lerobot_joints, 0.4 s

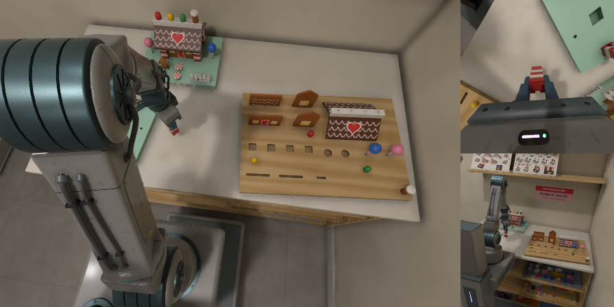R joints -2 24 12 122 -9 35 -120, 466 87 116, 0 -1 -100, 63 78 -1, 26. Torso joints 524. Base. Camera 144 -149 797, 34 5 -94, 13 -99 0
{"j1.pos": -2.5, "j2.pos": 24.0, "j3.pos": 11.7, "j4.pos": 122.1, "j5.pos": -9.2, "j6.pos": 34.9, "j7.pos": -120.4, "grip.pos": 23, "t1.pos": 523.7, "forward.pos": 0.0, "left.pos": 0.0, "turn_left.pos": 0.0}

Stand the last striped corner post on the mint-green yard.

{"j1.pos": -12.4, "j2.pos": 28.1, "j3.pos": 15.0, "j4.pos": 115.6, "j5.pos": -11.6, "j6.pos": 37.6, "j7.pos": -123.0, "grip.pos": 0, "t1.pos": 523.5, "forward.pos": 0.0, "left.pos": 0.0, "turn_left.pos": 0.0}
